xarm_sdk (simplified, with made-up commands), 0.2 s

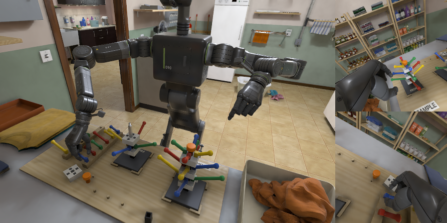R 564 -219 74, 1 18 -98, 100 -6 0, 15, tips 15 25 124, 15 68 125, 6 43 74, -10 40 66, -21 39 60. L 356 332 312, 24 -34 -91, -97 0 -26, 18, tips 15 -24 124, 16 -70 125, 6 -44 74, -10 -40 66, -22 -39 60. Base. Camera 957 341 644, -79 -34 -50, -41 91 2
right.set_servo_cartesian([563.8, -218.7, 73.8, 179.8, -10.2, 86.7])
right.set_gripper_position(136)
right.move_thumb(15.0, 25.4, 124.3)
right.move_index(15.4, 68.2, 125.4)
right.move_middle(6.1, 43.4, 74.4)
right.move_ring(-9.8, 40.5, 66.3)
right.move_little(-21.3, 39.0, 60.0)
left.set_servo_cartesian([355.6, 332.2, 311.8, -164.1, -19.2, -95.6])
left.set_gripper_position(160)
left.move_thumb(15.1, -23.8, 124.0)
left.move_index(15.6, -69.9, 125.3)
left.move_middle(6.0, -43.8, 74.0)
left.move_ring(-9.7, -40.4, 65.9)
left.move_little(-21.6, -39.1, 59.9)
base.move(0.0, 0.0, 0.0)

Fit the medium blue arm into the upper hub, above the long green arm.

right.set_servo_cartesian([563.5, -218.7, 72.3, 179.8, -10.2, 86.7])
right.set_gripper_position(100)
right.move_thumb(15.0, 30.4, 124.3)
right.move_index(15.4, 63.2, 125.5)
right.move_middle(6.0, 43.3, 74.4)
right.move_ring(-9.9, 40.0, 66.9)
right.move_little(-21.0, 38.8, 60.4)
left.set_servo_cartesian([355.7, 332.0, 311.7, -164.1, -19.2, -95.7])
left.set_gripper_position(156)
left.move_thumb(15.1, -23.9, 124.0)
left.move_index(15.5, -69.5, 125.2)
left.move_middle(5.9, -43.9, 74.3)
left.move_ring(-9.7, -40.5, 65.9)
left.move_little(-21.1, -39.1, 59.3)
base.move(-0.1, 0.0, 0.0)
